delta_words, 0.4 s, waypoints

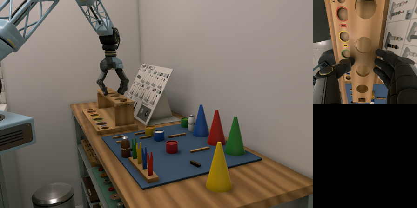R -233 256 1490, 0 100 0, 93 0 37, 56, tips 0 -41 176, 30 38 178, 0 38 178, -30 39 178. Base. Camera 411, -1 22 98, 100 4 0

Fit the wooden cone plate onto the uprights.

R down 6 away 1 tipaway 0 close 15t500525493i500487497m500488497r500488497 B500500500
